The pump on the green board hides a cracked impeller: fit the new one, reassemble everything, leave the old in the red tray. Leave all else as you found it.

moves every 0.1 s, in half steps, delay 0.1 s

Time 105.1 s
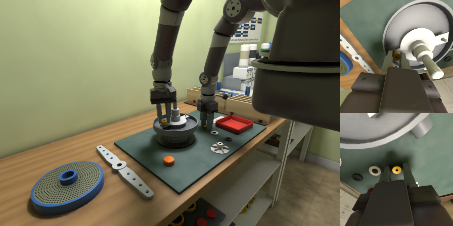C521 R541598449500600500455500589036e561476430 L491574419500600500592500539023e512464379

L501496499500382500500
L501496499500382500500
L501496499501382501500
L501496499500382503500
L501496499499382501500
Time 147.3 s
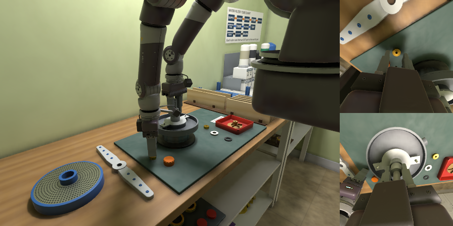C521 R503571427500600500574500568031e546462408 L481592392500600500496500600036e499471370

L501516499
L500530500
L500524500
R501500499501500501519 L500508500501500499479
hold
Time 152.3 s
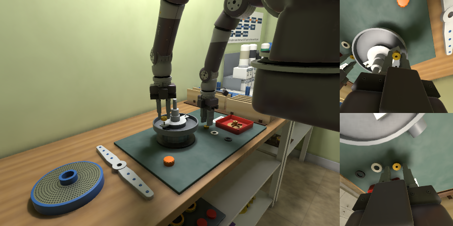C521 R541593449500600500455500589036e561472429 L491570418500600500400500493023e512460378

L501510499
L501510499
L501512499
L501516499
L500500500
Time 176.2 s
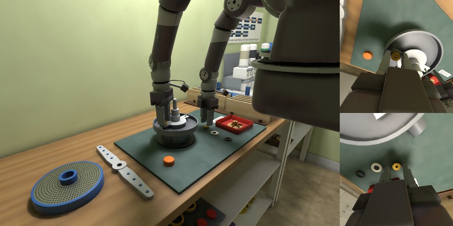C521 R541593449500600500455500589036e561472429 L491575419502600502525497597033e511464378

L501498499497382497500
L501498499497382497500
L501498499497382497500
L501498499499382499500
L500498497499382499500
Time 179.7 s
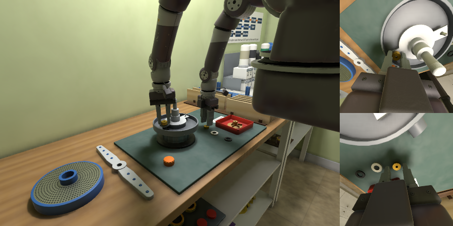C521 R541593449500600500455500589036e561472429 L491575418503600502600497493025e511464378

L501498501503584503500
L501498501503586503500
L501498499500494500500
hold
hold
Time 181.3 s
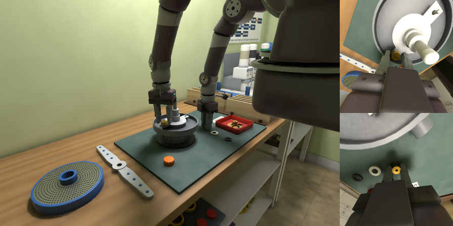C521 R541598449500600500455500589023e561477430 L492575418503600502594498467036e511464378

hold
R501472499500496500490 L500478497499500501500
R501442499500488500500 L495460493499498501528
R498410496500460500500 L478460480499492501500
R493392493500430500500 L456472460499484501500
R483396489501406499500 L428484437497472503500
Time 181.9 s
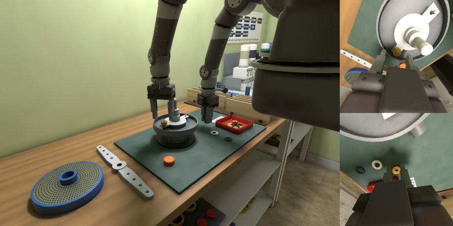C521 R541585449499600500439500579023e563462427 L488569416502600501596499471064e509458375

R472420486501394499500 L406494422497462503500
R455452478500388497500 L395500413499458501500
R439480472499386499500 L393502410499456501500
R422494464500388500500 L393504410499454501500
R413498459500394500500 L394508411499454501500
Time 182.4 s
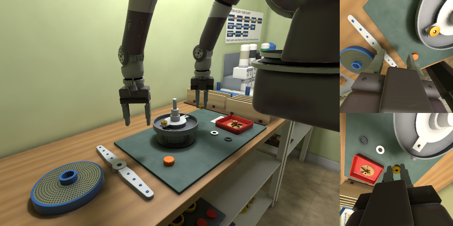C521 R530571444500600500400500495023e558455420 L463568396500600500600500505064e493458362

R425498464500414500500 L394512411499454501500
R446498473499438501500 L394514411499454501500
R474498487500466503500 L395522413500454503500
R494498495 L400530414500454503500
R503498500 L409546422499456501500
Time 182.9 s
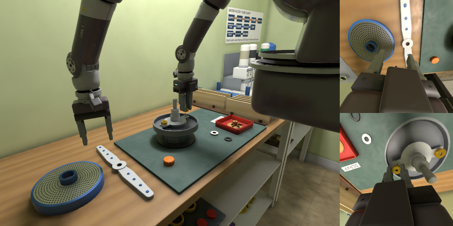C521 R515571437500600500419500441023e552459415 L435573373501600500590499544064e478468348

L422558434499460501500
L450560457499470501500
L476550478500480503500
L495528493
L501508499
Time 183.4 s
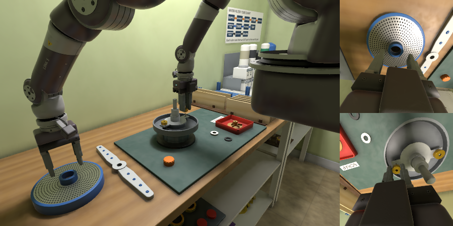C521 R515571437500600500419500441023e552459415 L421586361501600500574499567064e472486341

hold
hold
hold
hold
R504498501 L503498503
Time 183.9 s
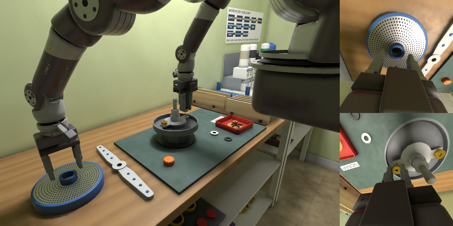C521 R515571437500600500419500441023e552459415 L421586361500600500574500567064e472486341

hold
L506496503
hold
hold
hold
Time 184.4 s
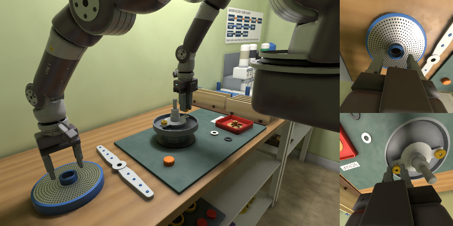C521 R515571438500600500419500441023e552459415 L421586361500600500574500567064e472486342

hold
R504500498
R504504498
R503508500
R503510500
R503510500
R503510500
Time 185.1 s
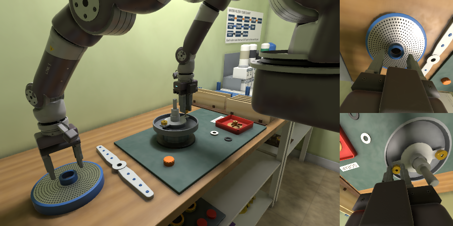C521 R515573437500600500419500441023e552461415 L421586361500600500574500567064e472486342

R503510500
R506510500
hold
R503500500
hold
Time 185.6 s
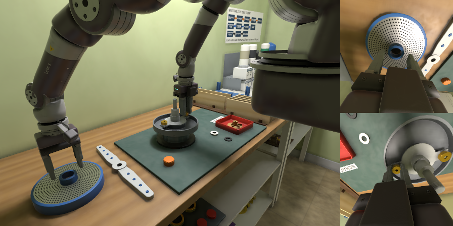C521 R515576438500600500419500441023e551462416 L421586361500600500574500567064e472486342

hold
R503498500499546501500
R501496501497594503500
R501496501496616502500
R501496501499618501500
R501496501499618501500
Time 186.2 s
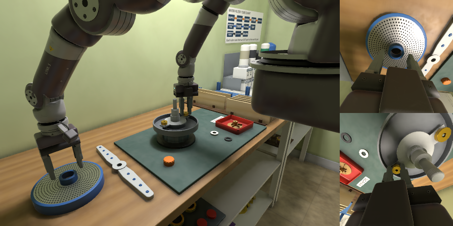C521 R515576438499600499400499500023e552463416 L421586361500600500574500567064e472486342

R501496501499618501500
R503496500499616501500
R503496500499618499500
R503496500497618500500
R503496500497618500500
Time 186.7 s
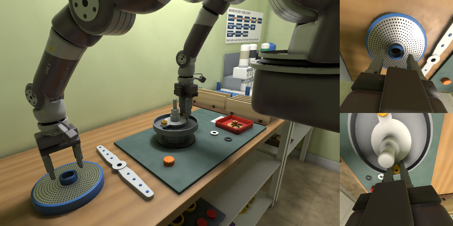C521 R515576438499600499451500587023e552463416 L421586361500600500574500567064e472486342

R503496500497618500500
R503496500497618500500
R503496500497618500500
R504496498497618500500
R504496498497618500500
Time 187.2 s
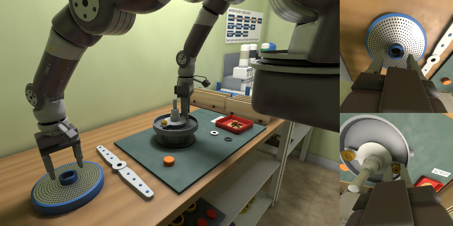C521 R515576438499600500552501586023e552463416 L421586361500600500574500567064e472486342

R504496498496618502500
R504496498496618502500
R504496498497620500500
R501496499497620500500
R501496499497618500500
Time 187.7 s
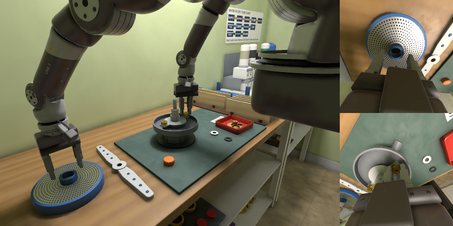C521 R515576438499600500600501497023e552463416 L421586361500600500574500567064e472486342

R501496499497618500500
R501496499497618500500
R501496499497618500500
R501496499497618500500
R501496499497618500500
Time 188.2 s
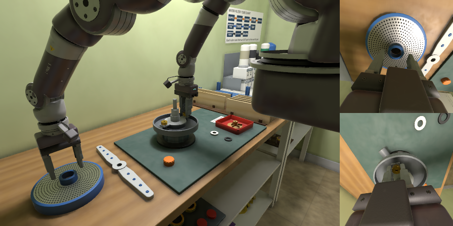C521 R515576438499600499546500411023e552463416 L421586361500600500574500567064e472486342

R501496499497610500510
R501496499497570500500
R503496500499528501500
hold
R503500500500492500500
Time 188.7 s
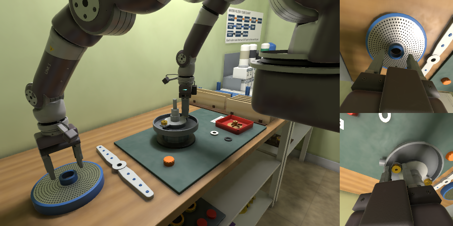C521 R515575438498600499484499401033e552462417 L421586361500600500574500567064e472486342

R503500500500452500500
R503498500501410501500
R503498500501386501500
R504498498501382501500
R504498498501382501500
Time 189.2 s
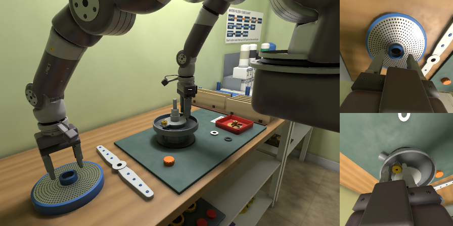C521 R515576438498600499546500411033e552463417 L421586361500600500574500567064e472486342

R503498500501382501500
R503498500501382501500
R503498500501382501500
R503498500501382501500
R503498500501382501500
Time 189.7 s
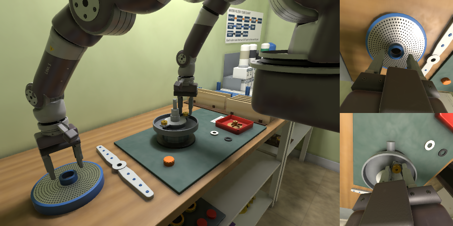C521 R515576438498600498600502497033e552463417 L421586361500600500574500567064e472486342

R504498498501382501500
R503498500503382503500
R503498500503382503500
R503498500501382501500
R503498500503382500500
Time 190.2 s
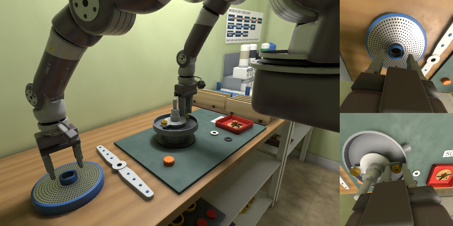C521 R515576438498600499552502586033e552463416 L421586361500600500574500567064e472486342

R503498500503382500500
R503498500501382501500
R503498500501384501500
R503498500501384501500
R503498500503382503500
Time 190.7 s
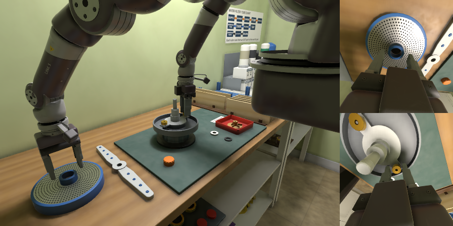C521 R515576438499600498451501587033e552463416 L421586361500600500574500567064e472486342

R503500500503382503500
R503498500501382501500
R504498498501382501500
R503498500501382501500
R503500500501382501500
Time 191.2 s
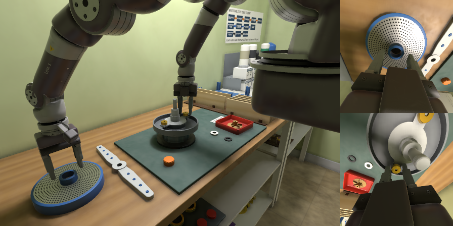C521 R515576438498600498400498500033e552463416 L421586361500600500574500567064e472486342

R503498500501390501482
R504498498501428501500
hold
hold
hold
